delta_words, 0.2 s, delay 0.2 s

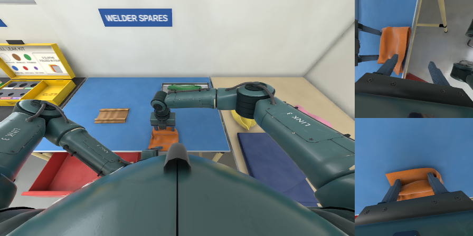R -65 522 332, -1 100 1, 100 1 -1, 70. L -77 513 182, 22 80 56, 0 57 -82, 80. Base. Head 0 52. Camera 1337, 0 78 62, 100 0 0

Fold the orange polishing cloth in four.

R right 0 tipaway 0 L right 2 down 7 away 6 tipaway 10 cw 1 tipright 2 open 1 B500500500
